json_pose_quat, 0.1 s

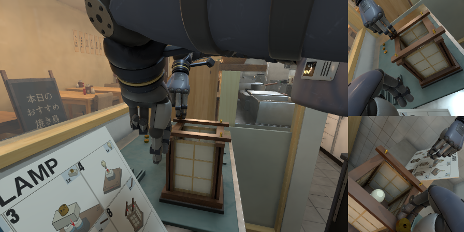R 484 -70 240, 1 -2 -100, 8 100 -2, 17, tips 14 30 124, 23 61 125, 6 63 125, -10 43 56, -22 42 51. L 520 230 244, 0 0 -100, 0 100 0, 20, tips 15 -29 124, 24 -65 125, 6 -64 125, -10 -40 66, -21 -39 60. Base. Camera 482 520 380, 4 -97 -24, -100 -5 2
{"right": {"position": [0.484, -0.070, 0.240], "rotation": [0.006, 0.039, 0.999, -0.010], "gripper": 0.017, "thumb": [0.014, 0.030, 0.124], "index": [0.023, 0.061, 0.125], "middle": [0.006, 0.063, 0.125], "ring": [-0.010, 0.043, 0.056], "little": [-0.022, 0.042, 0.051]}, "left": {"position": [0.520, 0.230, 0.244], "rotation": [0.001, -0.001, -1.000, 0.001], "gripper": 0.020, "thumb": [0.015, -0.029, 0.124], "index": [0.024, -0.065, 0.125], "middle": [0.006, -0.064, 0.125], "ring": [-0.010, -0.040, 0.066], "little": [-0.021, -0.039, 0.060]}, "base": [0.000, 0.000, 0.000]}

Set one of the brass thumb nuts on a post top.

{"right": {"position": [0.484, -0.070, 0.238], "rotation": [0.004, 0.187, 0.982, -0.011], "gripper": 0.002, "thumb": [0.016, 0.046, 0.120], "index": [0.022, 0.053, 0.123], "middle": [0.006, 0.056, 0.123]}, "left": {"position": [0.521, 0.230, 0.244], "thumb": [0.015, -0.029, 0.125], "index": [0.023, -0.064, 0.126], "ring": [-0.010, -0.040, 0.065], "little": [-0.021, -0.039, 0.059]}}
